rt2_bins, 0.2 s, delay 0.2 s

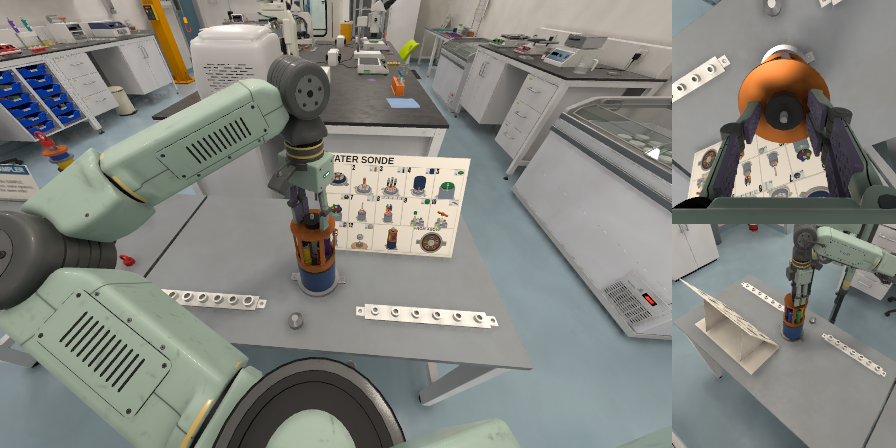R 589 -55 249, 0 0 -100, 72 69 0, 49. Base. Camera 235 -20 581, 68 -17 -71, -24 -97 0

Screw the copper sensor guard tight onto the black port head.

0 128 128 128 128 128 201 152 128 128 128
